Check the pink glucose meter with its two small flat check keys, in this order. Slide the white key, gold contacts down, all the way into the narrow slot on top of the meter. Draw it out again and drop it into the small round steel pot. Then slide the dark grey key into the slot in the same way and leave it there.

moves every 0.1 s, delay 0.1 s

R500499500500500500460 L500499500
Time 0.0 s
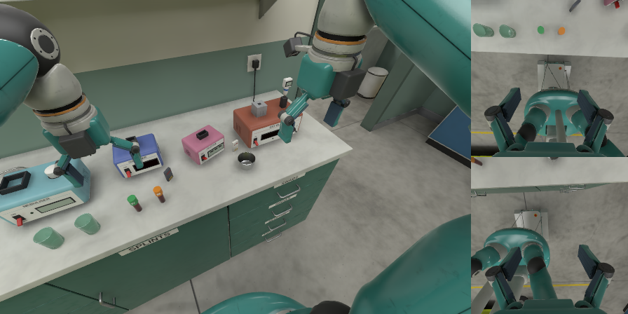C546 R535557322500600500590500543096e567534268 L439575311500600500590500543096e437539243

R497502504501499500460
R493507510502499501460
R488514518503498502460
R484519525505497503460
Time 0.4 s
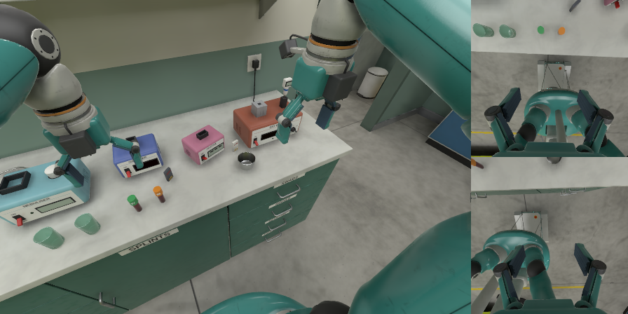C546 R532561326499600502589500545073e566534270 L439575311500600500590500543096e437539243

R481523532506496503467
R479526537507496504500
R478529540508496504500
R479529541508495504500
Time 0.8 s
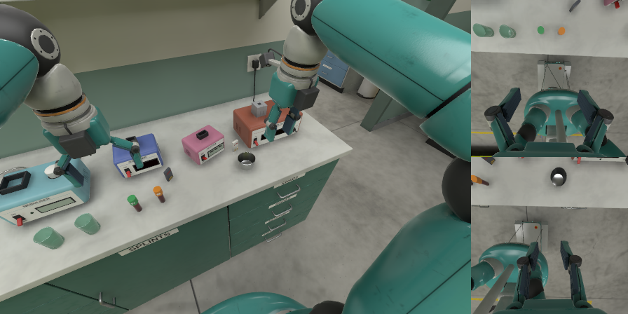C546 R523572341493599511587500550040e562535275 L439575311500600500590500543096e437539243

R480529541508495505500
R481529542508495505500
R481530542508496505500
R482530542508496505500
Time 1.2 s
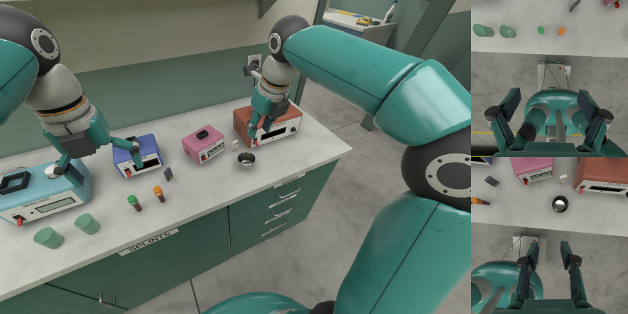C546 R515585359486597521583500556040e557537284 L439575311500600500590500543096e437539243

R483530542508495505500
R484529542508495505500
R485530542507495506500
R486530543507495506500
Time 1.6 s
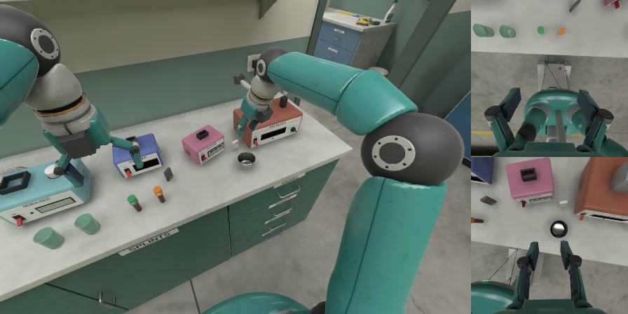C546 R508599377477593529579500562040e552543295 L439575311500600500590500543096e437539243

R487531543507496506500
R488531543508496506500
R490530540507496505500
R492529536506496505500
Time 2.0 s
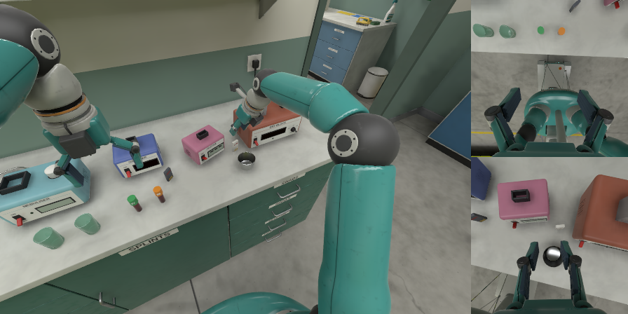C546 R503613395468588535575500567040e548552308 L439575311500600500590500543096e437539243

R493526530506496505500
R495523525505497504500
R497518517504498503500
R499515511
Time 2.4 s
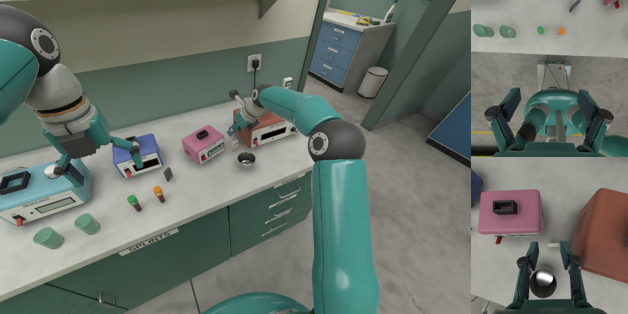C546 R501623406462584539571500570040e546561316 L439575311500600500590500543096e438539243

R499509505
hold
hold
hold
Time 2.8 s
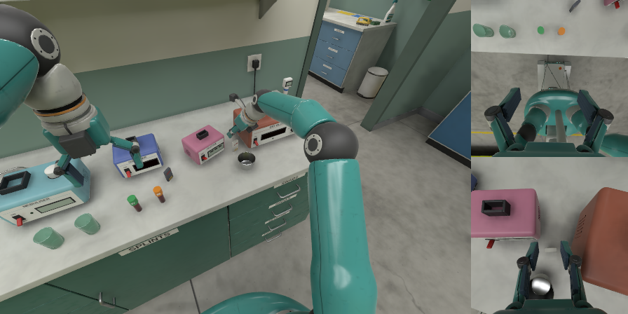C546 R500626407461583540571500570040e546563317 L439575311500600500590500543096e438539243

hold
hold
R501498499
R501497499
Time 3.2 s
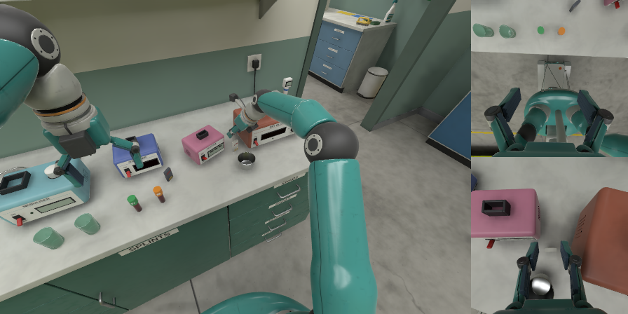C546 R500626407461583540571500570040e546563317 L439575311500600500590500543096e438539243

hold
hold
hold
R500506499
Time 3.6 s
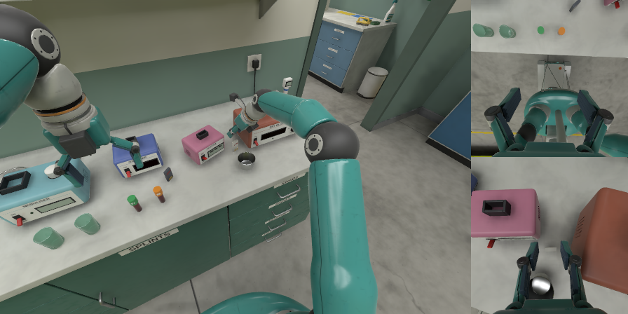C546 R501626407461583540571500570040e546563317 L439575311500600500590500543096e438539243

R500514499500499501500
R500520499
R501521500
R500520499
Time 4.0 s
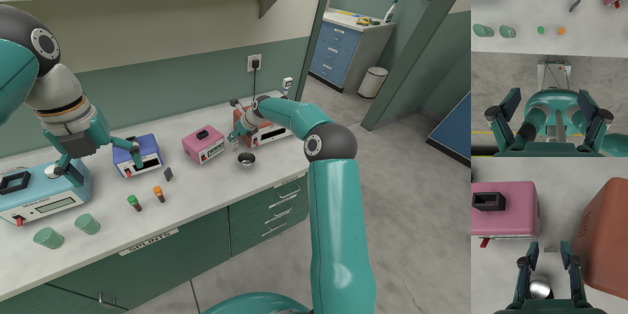C546 R500634407460583539571501571040e547565319 L439575311500600500590500543096e437539243

R500518499
R500515499
R501510499
R501504499
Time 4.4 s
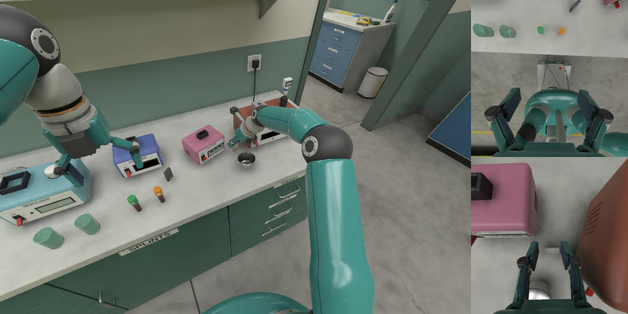C546 R500641407460583539571501571040e547567320 L439575311500600500590500543096e437539243

hold
hold
R500499500500499500460
hold
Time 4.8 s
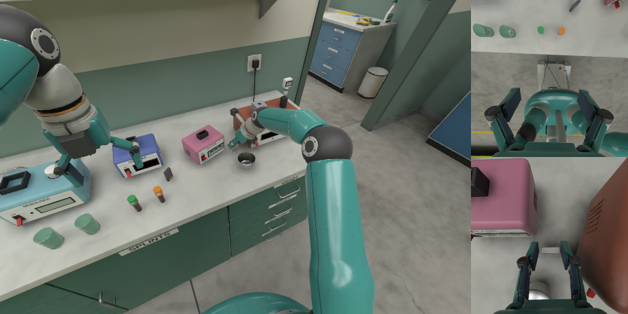C546 R500641407460583539570501571040e547567321 L439575311500600500590500543096e437539243

hold
R500498499
hold
hold
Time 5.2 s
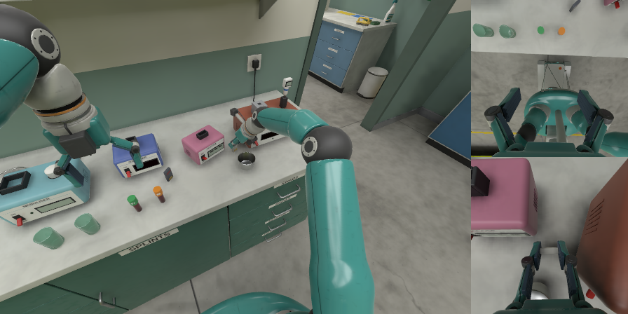C546 R501641407460583539570501571029e547567321 L439575311500600500590500543096e437539243

hold
hold
R500487499
R500475499
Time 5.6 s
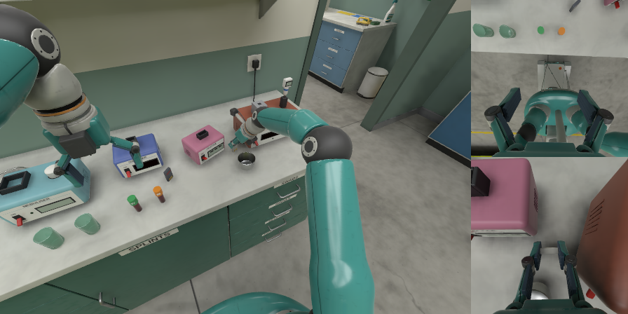C546 R500640407460583539570501571029e547567320 L439575311500600500590500543096e437539243

R501466499
R500464499
R498465500
R493466500500501500500
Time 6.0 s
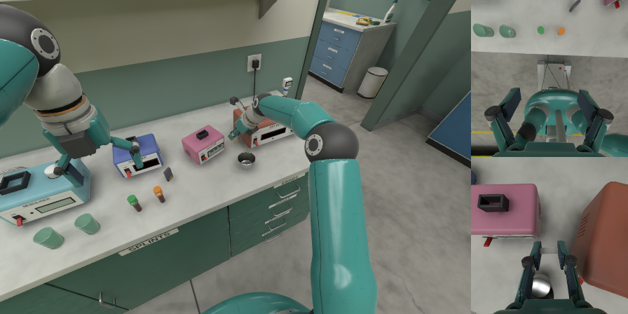C546 R500626407460583539570501571029e546563317 L439575311500600500590500543096e437539243

R484466498
R473464497501501500500
R463468497
R457474496500501500500
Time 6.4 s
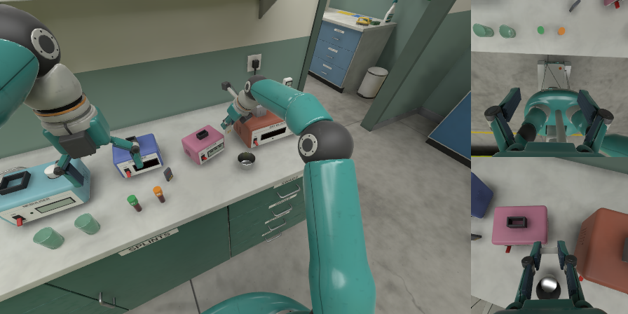C546 R490612406460583540571500570029e539561316 L439575311500600500590500543096e437539243

R457482496
R460488497500501500500
R465496497
R471502498
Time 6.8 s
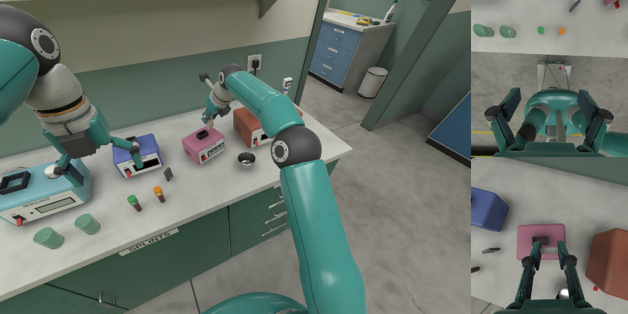C546 R472607405461583540572500569029e527566318 L439575311500600500590500543096e438539243

R482508498
R492510499 L501498499
R498506499
hold
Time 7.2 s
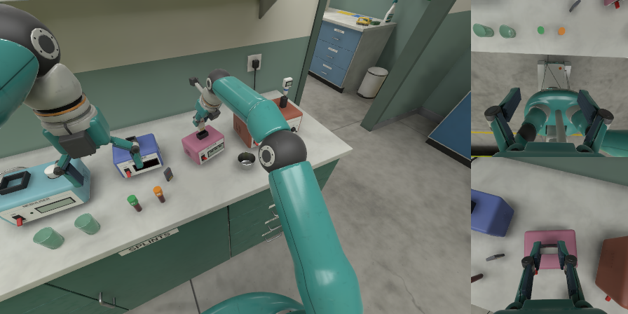C546 R467611404461583540572500569029e524568318 L439575311500600500590500543096e437539243

R500498500500501500500 L500499499
hold
hold
R501499499
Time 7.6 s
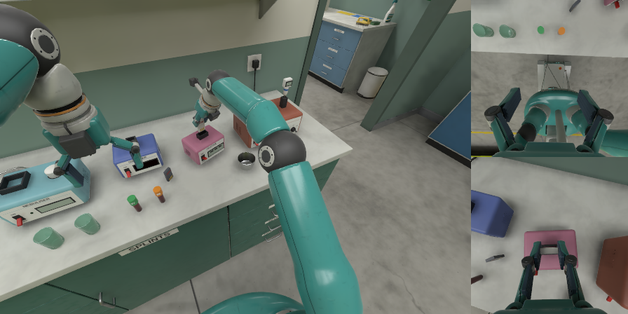C546 R467611405462583540573500569029e524568318 L439575311500600500590500543096e438539243

R501501499
R500503500501500501500
R500503500
R501503500
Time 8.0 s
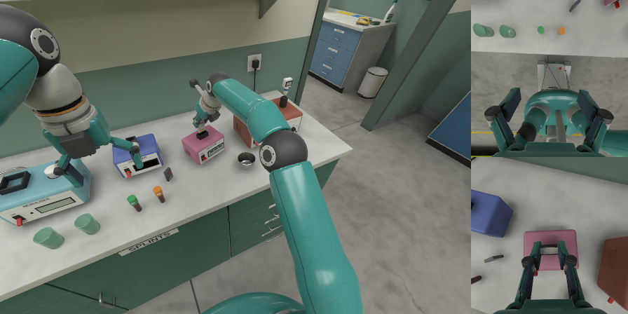C546 R467612405461582541572500569029e525568318 L439575311500600500590500543096e437539243

R501503499
R500504499
R500504500
R500504500
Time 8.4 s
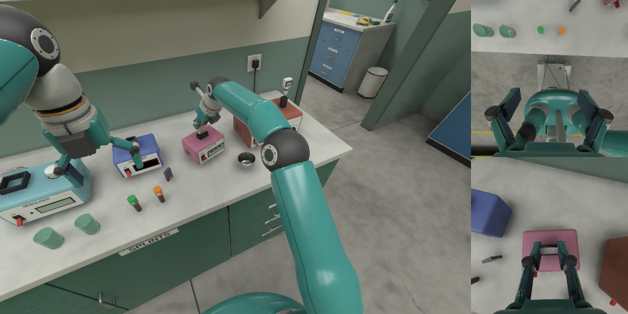C546 R467614405461582541573500569029e525568318 L439575311500600500590500543096e437539243

R500504499
R501504499
R501503499
R501503500
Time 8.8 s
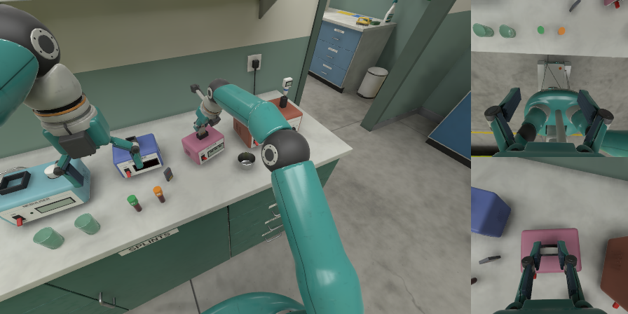C546 R467617405461582541573500569029e526568318 L439575311500600500590500543096e437539243

R500504500
R500505499
R500504499
R500502499
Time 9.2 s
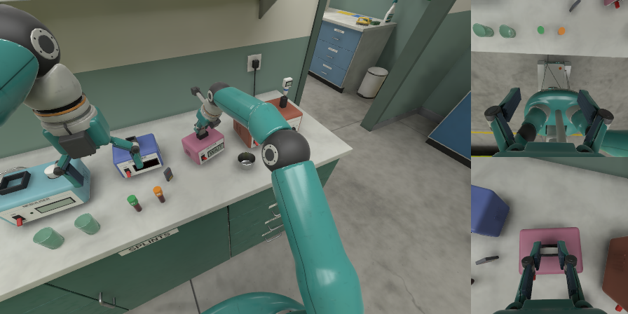C546 R467619405461582541573500569029e526568318 L439575311500600500590500543096e438539243

R500502499
hold
hold
R500495499
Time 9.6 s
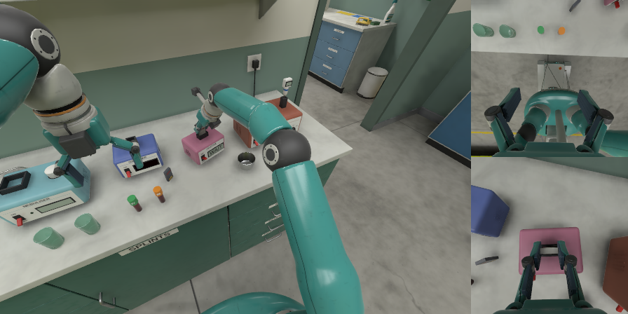C546 R467619405461582541573500569029e526568319 L439575311500600500590500543096e437539243

R500488499
R500480500
R502477499
R510481495500499500500
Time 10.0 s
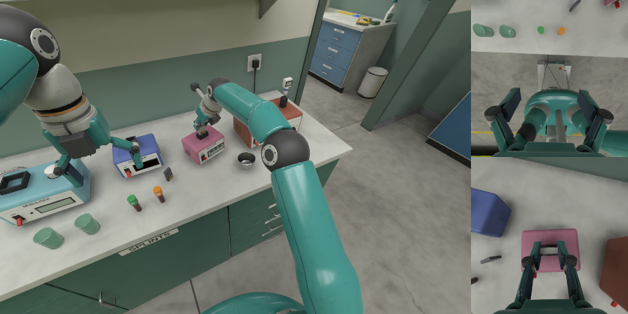C546 R467613405461582541572500569029e525567318 L439575311500600500590500543096e438539243

R520486490500497500500
R532494485500496500500
R540500481500495500500
R545506479499494500500
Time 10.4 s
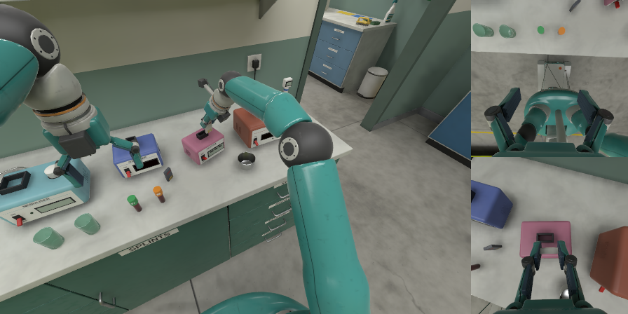C546 R479610399459582539569500573029e537557313 L439575311500600500590500543096e437539243

R546510479499494500500
R546513479499494499500
R544514479500494499500
R540515481500495500500
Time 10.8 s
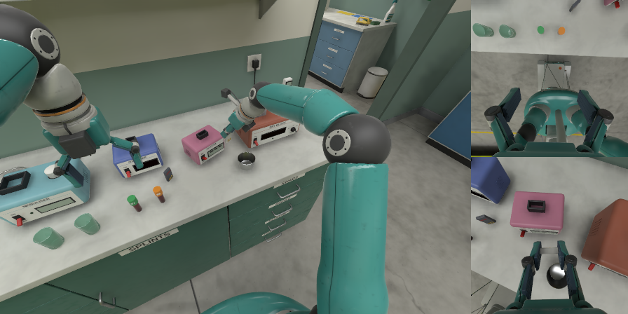C546 R499616390456582535562500578029e552550305 L439575311500600500590500543096e437539243

R535516484499496500500
R528516487499496499500
R521516490500496499500
R513515493
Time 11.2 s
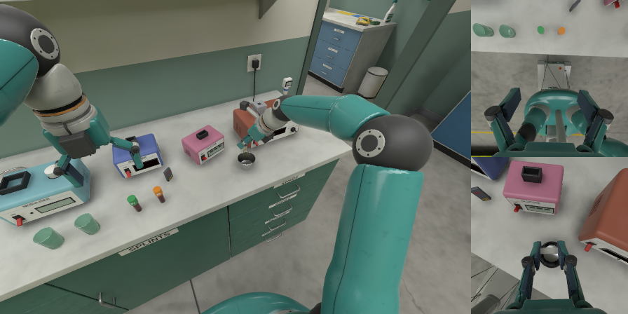C546 R511623385454583532557500582029e559549302 L439575311500600500590500543096e437539243

R507513496
R503507499
hold
hold
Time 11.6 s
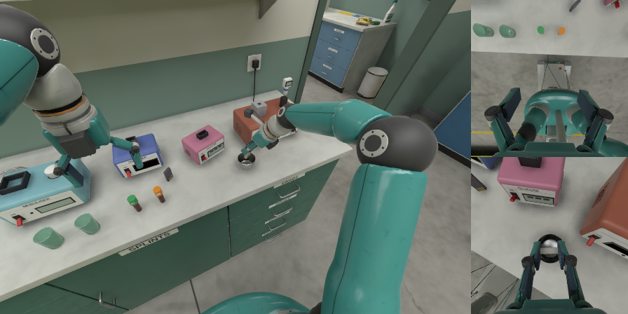C546 R513627384454583532557500582029e560549302 L439575311500600500590500543096e437539243

hold
R500505499
R500512499
R500517500
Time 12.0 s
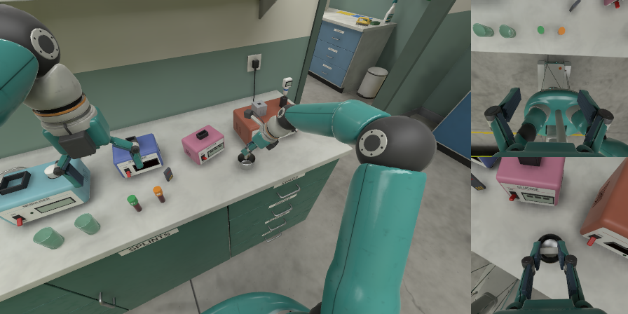C546 R513629384454583532557500582029e560550303 L439575311500600500590500543096e437539243

R501517500
R500514499
R500510499
hold
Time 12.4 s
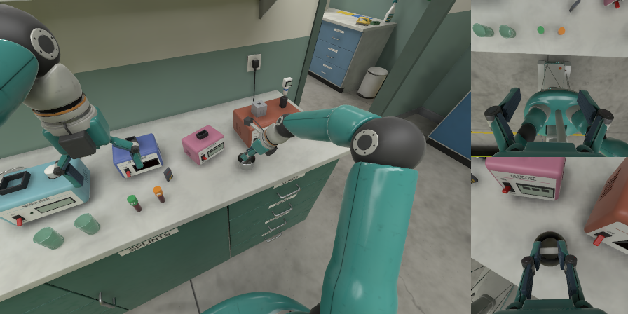C546 R513636384454583532557500582029e560552306 L439575311500600500590500543096e437539243

hold
hold
R500499499500500500511
hold
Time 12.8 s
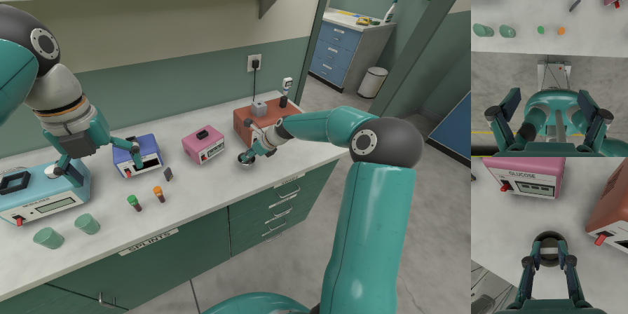C546 R513636384454583532557500582029e560552306 L439575311500600500590500543096e437539243

hold
R501498500
hold
hold
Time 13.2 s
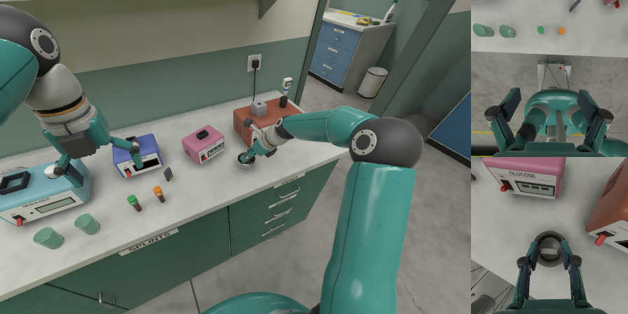C546 R513636384454583532557500582040e560552306 L439575311500600500590500543096e437539243

hold
hold
R500488499
R498478499
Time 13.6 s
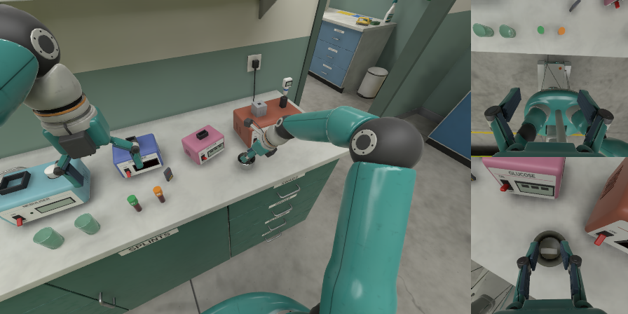C546 R513635384454583532557500582040e560552305 L439575311500600500590500543096e437539243

R489475497500499500500
R478478495500498500500
R466482492500497500500
R456484490500497500500
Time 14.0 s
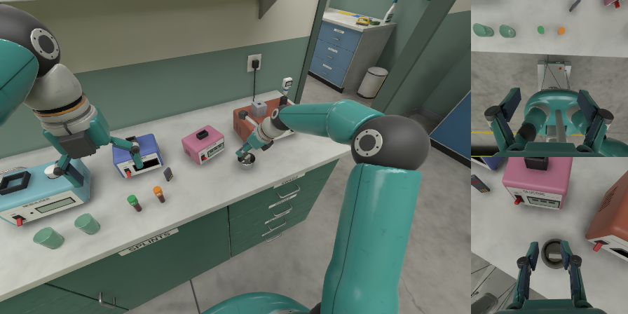C546 R505626382453583531555500584040e557549303 L439575311500600500590500543096e437539243

R450486488500497500500
R447487488500497500500
R446490487500496500500
R446491487500496501500
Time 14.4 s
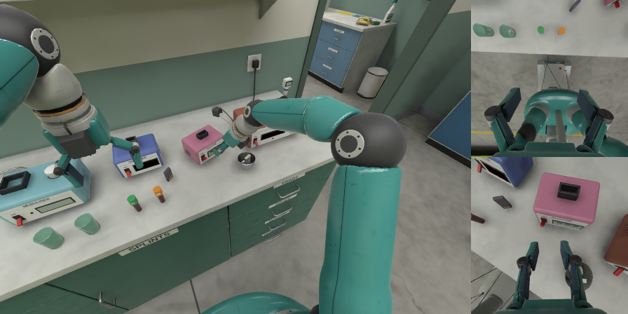C546 R482621377452583528551500586040e547548303 L439575311500600500590500543096e437539243

R446493487500496501500
R446494488500496501500
R446497488500497500500
R447500488500497500500
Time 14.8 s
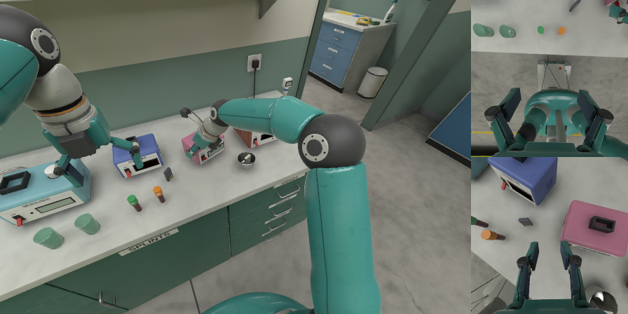C546 R459619372451583525546500589040e533551305 L439575311500600500590500543096e437539243

R451504488501497501500
R457508489501497501500
R467514492500497501500
R476517494
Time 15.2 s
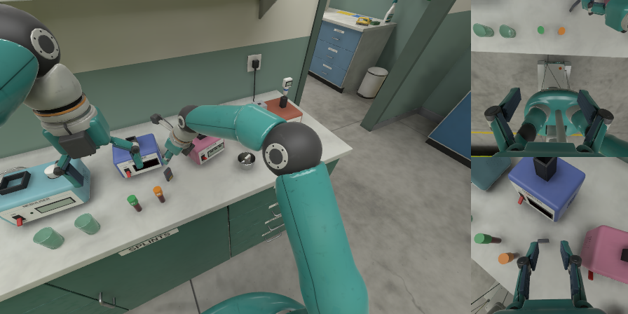C546 R441623368450583524542500591040e521556307 L439575311500600500590500543096e438539243

R486517497500499500500
R494514498
R499508499
hold
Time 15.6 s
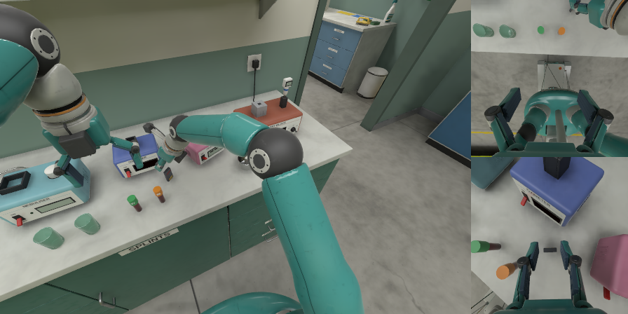C546 R437630367449583523541500591040e518559308 L439575311500600500590500543096e438539243

hold
hold
R500506499500500501516
R500514499
R501520500500500500500
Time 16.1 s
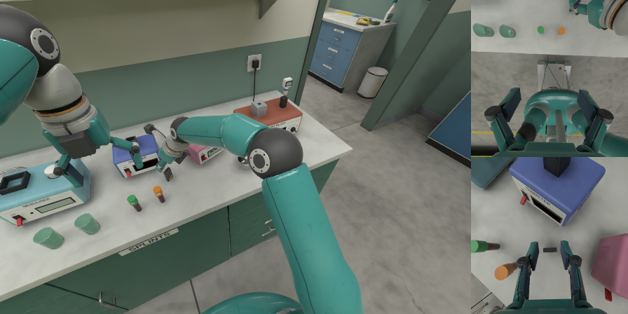C546 R436632367449583523541500591043e517560309 L439575311500600500590500543096e437539243

R501520500
R501517499
R501511499
R501505500
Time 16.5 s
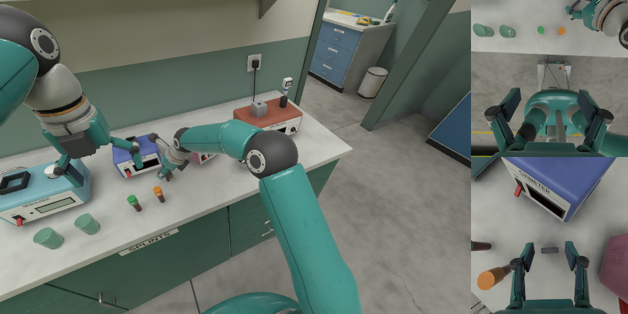C546 R437640367449583523541500591056e517563311 L439575311500600500590500543096e438539243

hold
hold
hold
R500498499500500500460
R500498499500500500460
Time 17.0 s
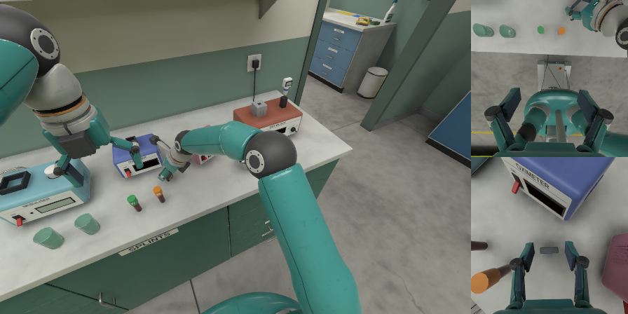C546 R437641367449583523541500591056e517563311 L439575311500600500590500543096e437539243

R500498499500500500460
R500498499500500500460
R500499500500500500460
R500499500500500500470
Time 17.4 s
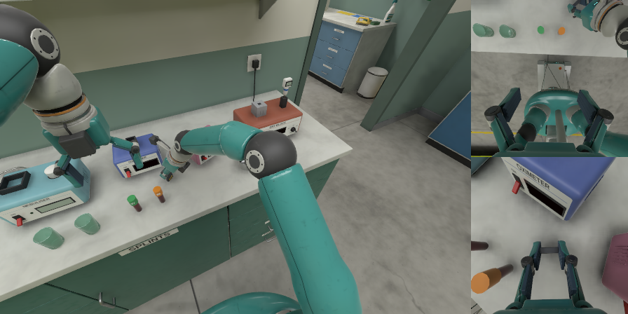C546 R437641367449583523541500591029e517563311 L439575311500600500590500543096e437539243

hold
hold
hold
hold
R500493499
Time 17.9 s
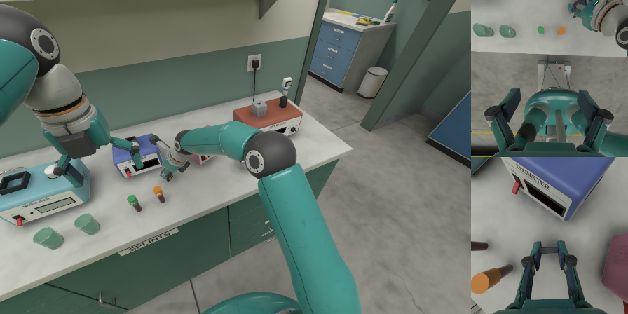C546 R437641367449583523541500591029e516563311 L439575311500600500590500543096e437539243

R501486500
R502477502501502500500
R505471505500504500500
R510465511500506500500
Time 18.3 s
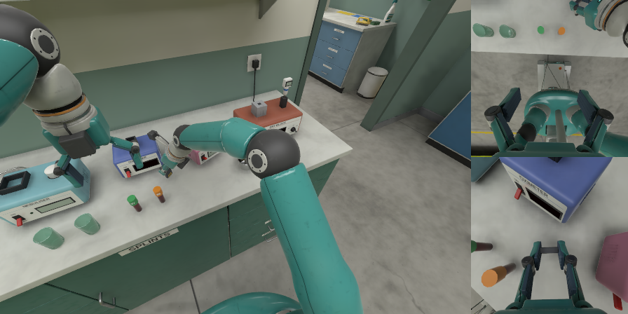C546 R438633368450583525544500590029e518560309 L439575311500600500590500543096e437539243

R516461518500507500500
R521461525500508500500
R524463529500509500500
R526466531500509500500
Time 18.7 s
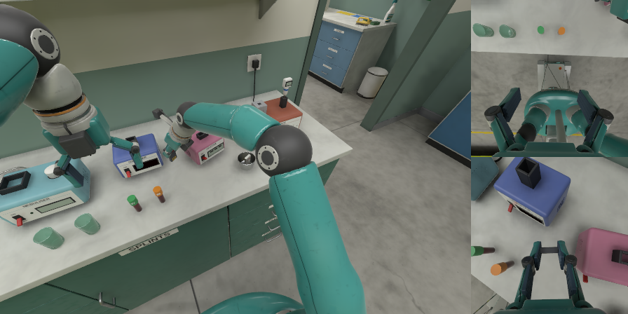C546 R446617378453583530554500584029e522557309 L439575311500600500590500543096e437539243

R527468533500509500500
R528472535500509500500
R528477535500509500500
R528484533501508500500
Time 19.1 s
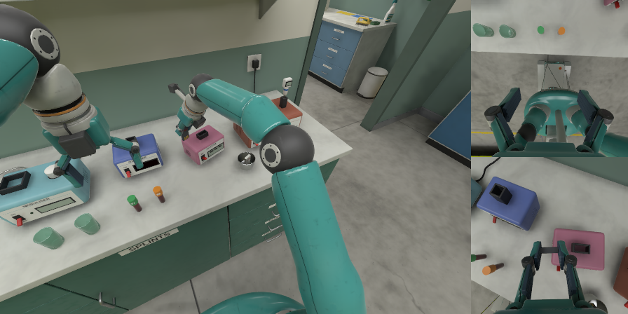C546 R458606393457583535564501576029e523561313 L439575311500600500590500543096e437539243

R526491530501507500500
R520502524501506500500
R514512518500506500500
R507515510
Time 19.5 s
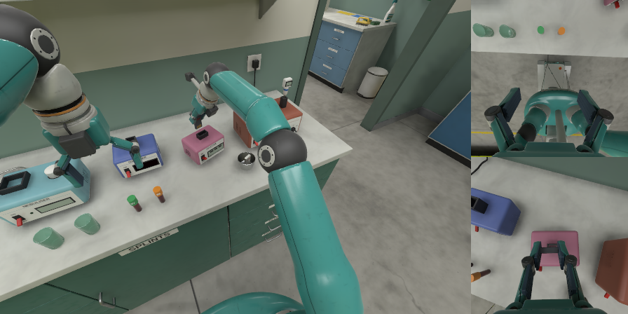C546 R466607403461583540571500570029e523568318 L439575311500600500590500543096e437539243

R503513504
R501507499
hold
R501498499500501500500
